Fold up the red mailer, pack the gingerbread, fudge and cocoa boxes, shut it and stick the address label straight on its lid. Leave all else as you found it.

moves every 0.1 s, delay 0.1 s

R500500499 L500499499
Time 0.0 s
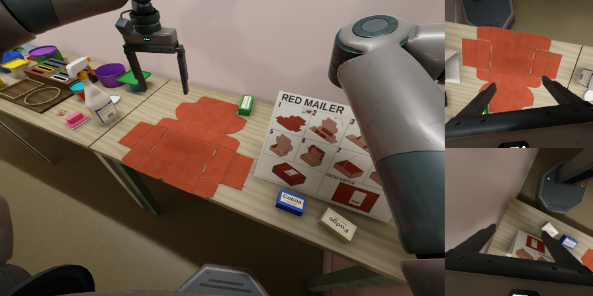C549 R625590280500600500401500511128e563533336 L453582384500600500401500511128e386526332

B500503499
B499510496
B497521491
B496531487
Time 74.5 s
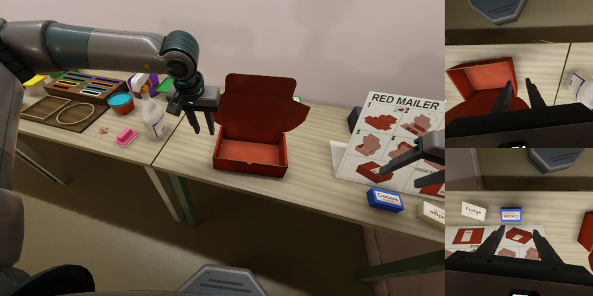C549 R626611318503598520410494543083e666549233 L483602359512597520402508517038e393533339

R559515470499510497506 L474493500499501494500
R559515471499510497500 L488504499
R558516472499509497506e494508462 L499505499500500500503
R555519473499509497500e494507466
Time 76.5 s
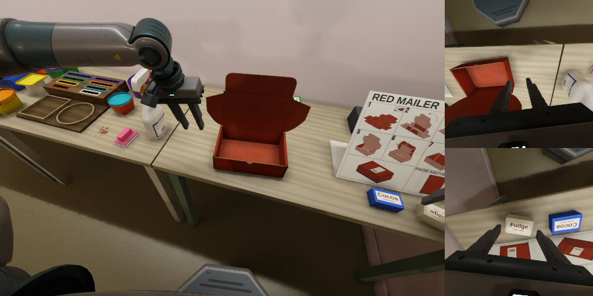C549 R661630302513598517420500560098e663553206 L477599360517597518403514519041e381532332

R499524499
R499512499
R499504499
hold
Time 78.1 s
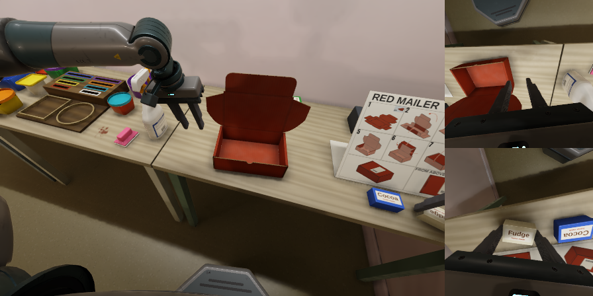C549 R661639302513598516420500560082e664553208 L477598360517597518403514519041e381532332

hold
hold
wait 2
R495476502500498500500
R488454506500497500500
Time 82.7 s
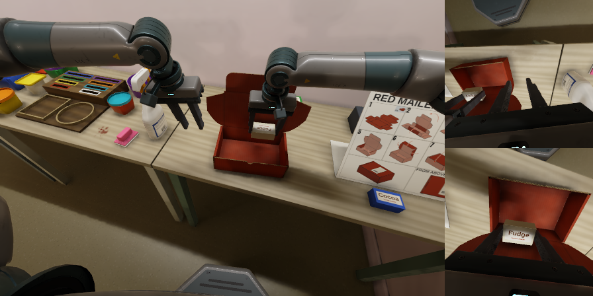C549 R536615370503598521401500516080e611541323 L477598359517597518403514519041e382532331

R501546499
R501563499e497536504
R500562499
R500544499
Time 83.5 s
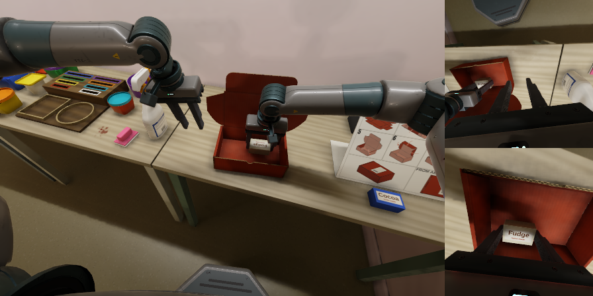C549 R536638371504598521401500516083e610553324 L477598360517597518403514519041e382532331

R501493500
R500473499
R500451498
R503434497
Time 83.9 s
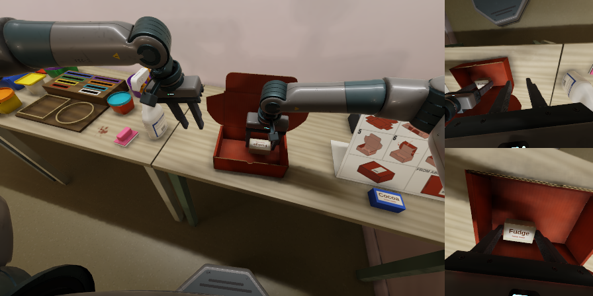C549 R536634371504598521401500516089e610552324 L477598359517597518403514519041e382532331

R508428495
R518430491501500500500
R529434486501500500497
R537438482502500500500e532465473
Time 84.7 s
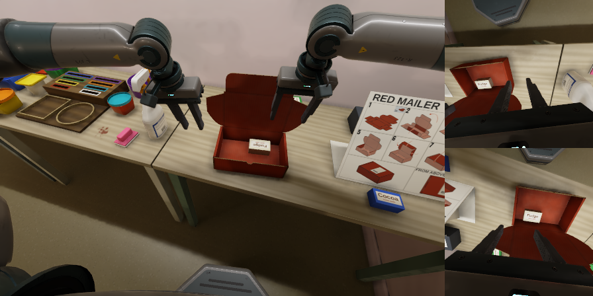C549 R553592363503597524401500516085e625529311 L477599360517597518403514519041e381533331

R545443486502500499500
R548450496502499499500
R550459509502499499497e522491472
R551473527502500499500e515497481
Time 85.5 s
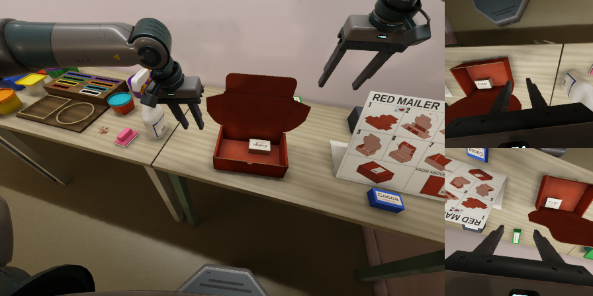C549 R584570374504596529401500515079e640522295 L477599360517597518403514519041e381533332

R533519556503500499500
R524527556504500499500
R515534555
R506542554504500499500
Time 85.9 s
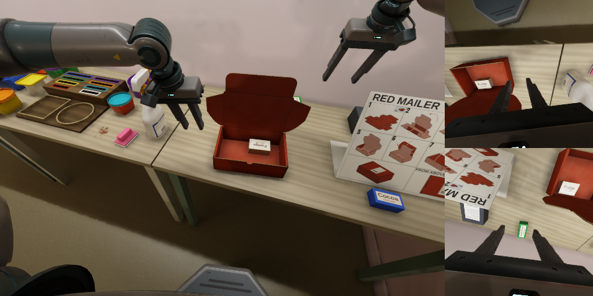C549 R594576392504595531401499514078e637527299 L477599360517597518403514519041e381533331

R498548551504500499497
R493551549
R491551547503499499500
R491550547503499499500
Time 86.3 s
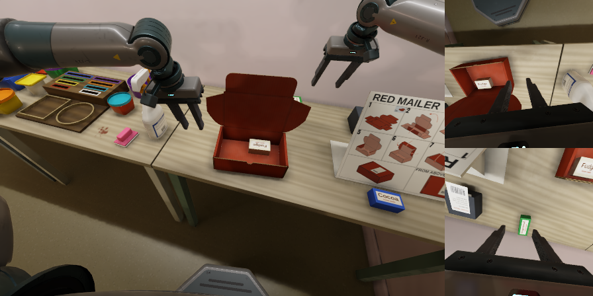C549 R594592409504594533401500514075e630535308 L477599359517597518403514519041e381533331

R492550547504499499500
R492550547
R492550546504500499497
R492551545503500499496
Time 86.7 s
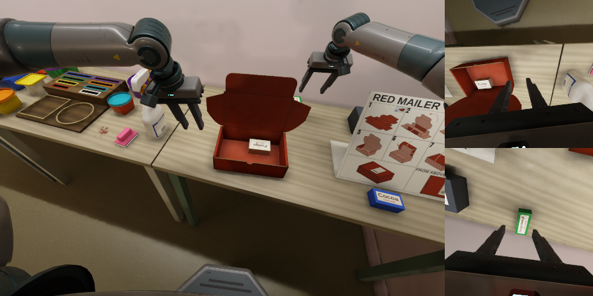C549 R592608425505593536401500513075e619544318 L477599359517597518403514519041e381533331

R493550540503500499500
R494543528
R496532515
R497519506
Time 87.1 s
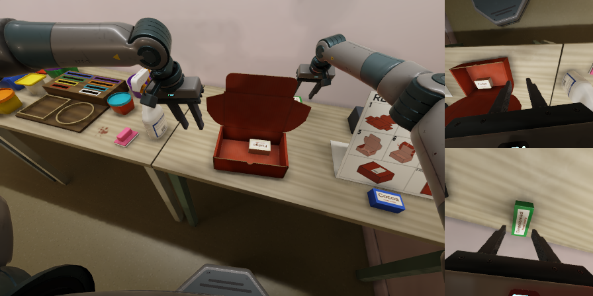C549 R591623437505593537401500513071e604553327 L477599359517597518403514519041e382532331

hold
R498502499501500500500
hold
hold
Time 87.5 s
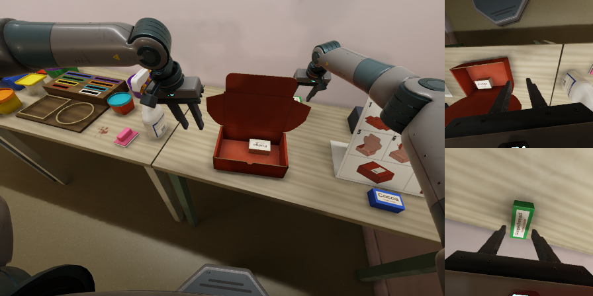C549 R590627438505592538401500513071e601556328 L477599359517597518403514519041e381533331

hold
hold
hold
R499499498
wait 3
R499517498500501500500
R498533499
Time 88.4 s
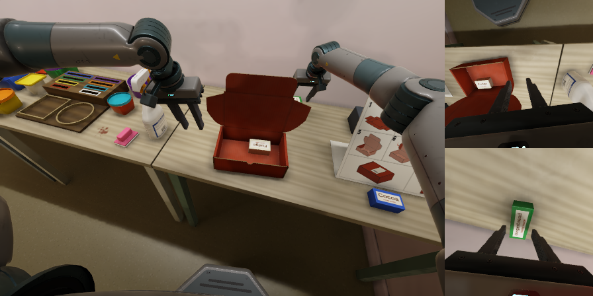C549 R590627438505592538401500513071e602557328 L477599359517597518403514519041e381533331

R498536499
R500525499
R500512498
hold
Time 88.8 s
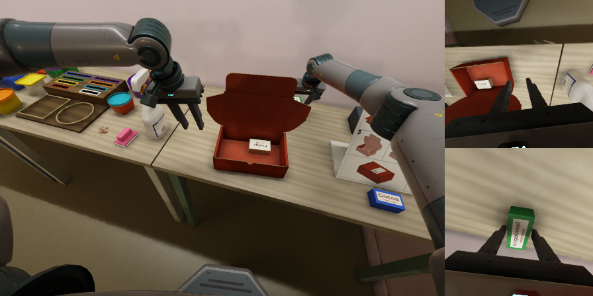C549 R590638438506592538401500514071e599562328 L477599359517597518403514519041e382533331

hold
R500499498500500500497
R500499498500500500496
hold
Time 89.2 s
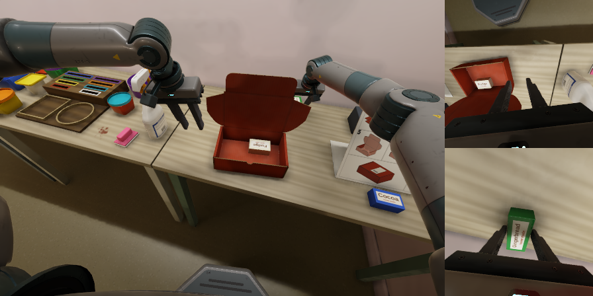C549 R590638438506592538401500514067e599563328 L477599359517597518403514519041e381533331

R500498498501500500497
hold
R500498499500500500497
R500499499
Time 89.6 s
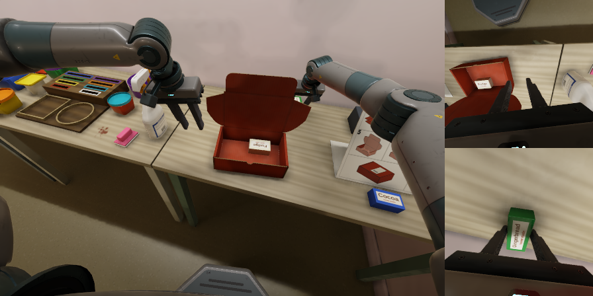C549 R590638438506592539401500514061e600563328 L477599359517597518403514519041e381533331

R500499499500500500497
R500499498
R500499498500500500497
hold
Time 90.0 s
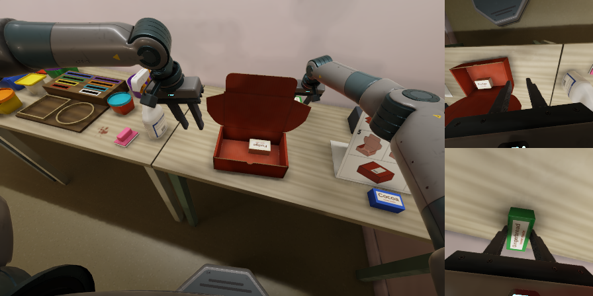C549 R590638438506592539401500514055e599563328 L477599359517597518403514519041e382533331

R500499498500500500497
hold
hold
R500499498500500500496
R500499498500500500509
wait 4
R500475497
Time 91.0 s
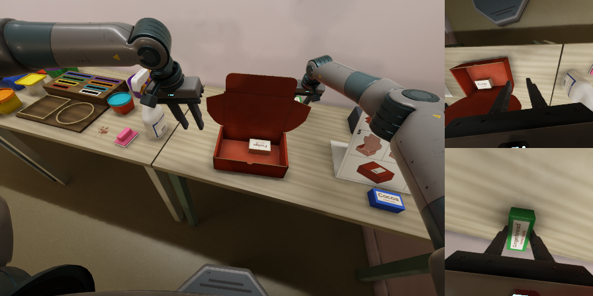C549 R590638438506592538401500514055e599563328 L477599359517597518403514519041e381533331

R500451495
R500431490
R501426481
R501432467
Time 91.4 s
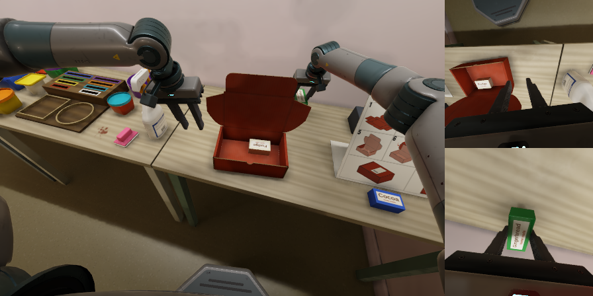C549 R590624436506592539401500514055e603556327 L477599359517597518403514519041e381533331

R503441455
R504452443e551469467
R504461435
R504467430
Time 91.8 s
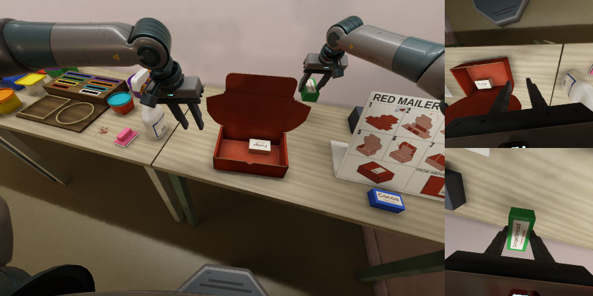C549 R591605423506592539401501514055e618544319 L477599359517597518403514519041e381533331

R504471428499501501500
R504472428
R503472428
R502472428
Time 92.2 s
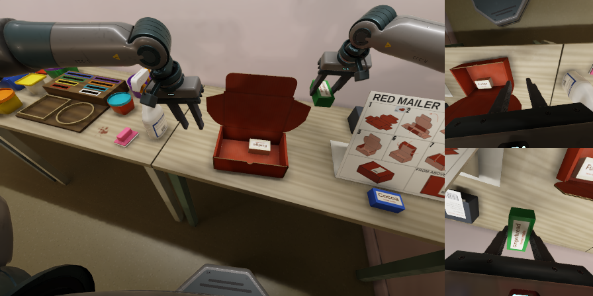C549 R592595400506592539401500515055e634537305 L476598359517597518403514519041e381533331

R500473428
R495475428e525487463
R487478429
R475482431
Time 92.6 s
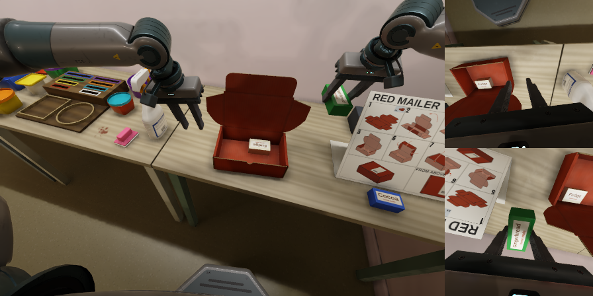C549 R592588380506592539401500515055e645534291 L476598360517597518403514519041e381533331

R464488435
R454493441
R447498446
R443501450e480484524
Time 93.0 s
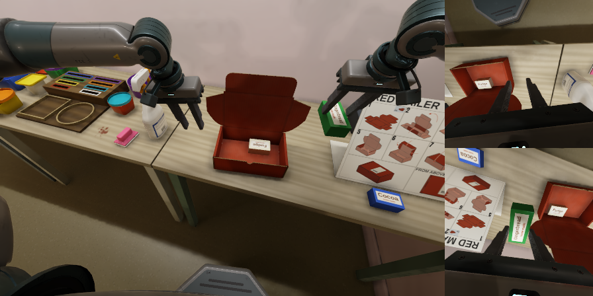C549 R580583357506592539401500515054e648530286 L476598360517597518403514519041e381533332

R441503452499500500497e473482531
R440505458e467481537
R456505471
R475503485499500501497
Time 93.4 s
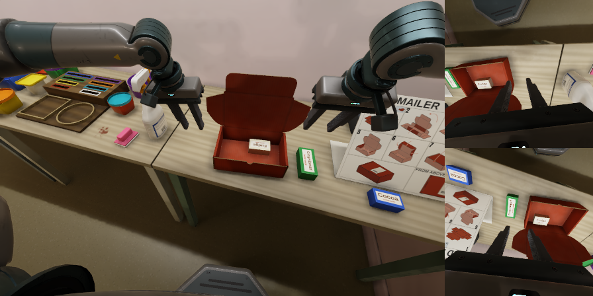C549 R562584342507592539401500516051e641525294 L477599360517597518403514519041e382533332

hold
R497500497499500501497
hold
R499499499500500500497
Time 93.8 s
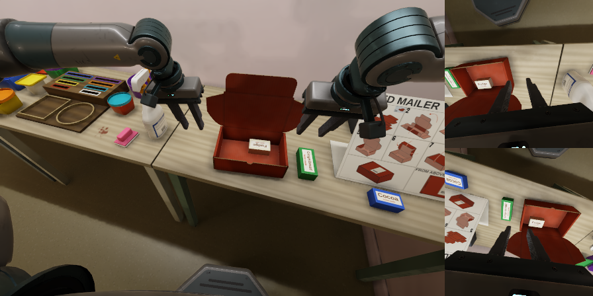C549 R558585340506592539401500516045e637523298 L477599360517597518403514519041e381533331

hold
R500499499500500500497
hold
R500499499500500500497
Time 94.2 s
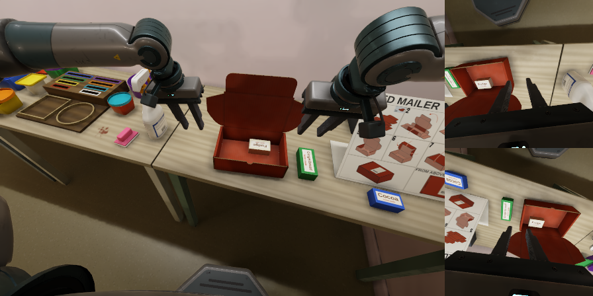C549 R558585340506592539401500516039e637523298 L477599360517597518403514519041e382533331

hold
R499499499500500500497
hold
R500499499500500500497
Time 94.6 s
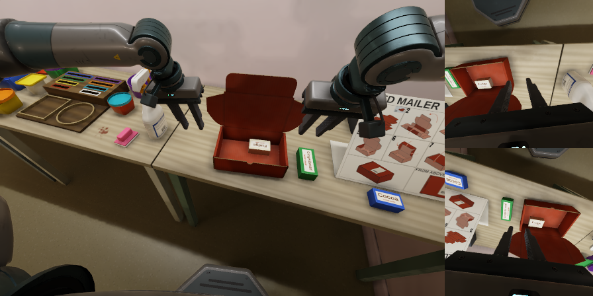C549 R558585340506592538401500516033e637523299 L477599360517597518403514519041e382533332

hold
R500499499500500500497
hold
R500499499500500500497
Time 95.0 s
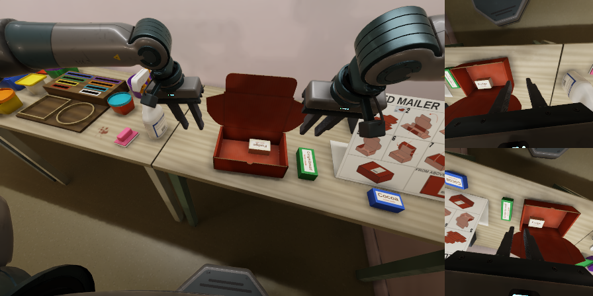C549 R558585340506592538401500516027e637523299 L477599360517597518403514519041e381533332

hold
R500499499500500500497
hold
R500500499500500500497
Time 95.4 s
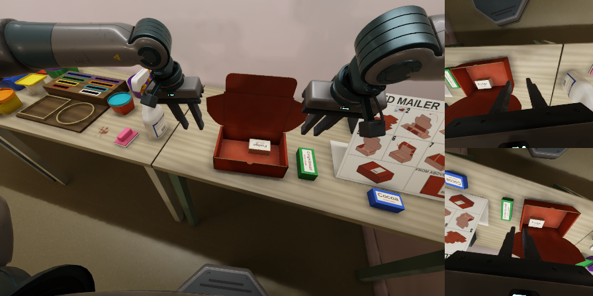C549 R558585340506592538401500516021e637523299 L477599360517597518403514519041e381533331

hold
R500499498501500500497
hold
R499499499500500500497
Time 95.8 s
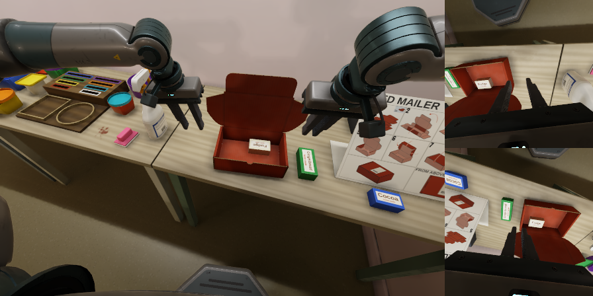C549 R558585340506592538401500516015e637523298 L477599360517597518403514519041e381533331

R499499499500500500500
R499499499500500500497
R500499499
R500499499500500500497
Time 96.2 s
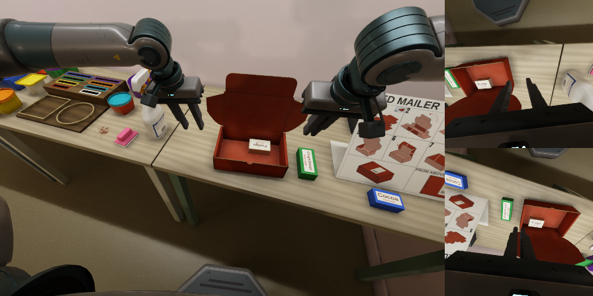C549 R558585340506592538401500516008e637523299 L477599360517597518403514519041e382533331

hold
R503505501499500500540
R514523507496501501540
R524542513493501501540
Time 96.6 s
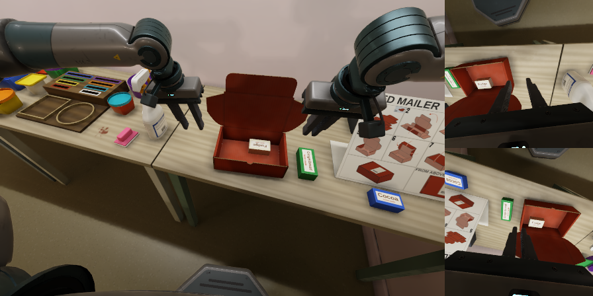C549 R558586340506592538401500516026e637523299 L477599360517597518403514519041e382533332

R531557517492502501514
R531562516492502501509e516540491
R529561515493502501500e512535492
R526557514493501501507
